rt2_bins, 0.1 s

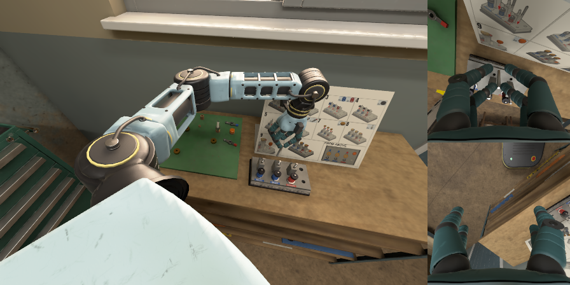R 376 -263 304, 0 0 -100, 0 100 0, 112, tips 19 -66 131, 19 66 131, -19 66 131, -19 -66 131. L 525 191 130, -1 1 -100, 84 -55 -1, 18, tips 19 17 131, 19 -17 131, -19 -11 130, -19 11 130. Base. Head 51 50. Camera 102 60 566, 40 50 -77, 78 -63 0

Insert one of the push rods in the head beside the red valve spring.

0 128 128 128 128 128 128 0 128 128 128 128 128 128 128 128 128 128 128 128 130 118 127 128 128 115 214 128 128 128 128 128 128 128 128 128 128 128 128 128 128 128 128 128
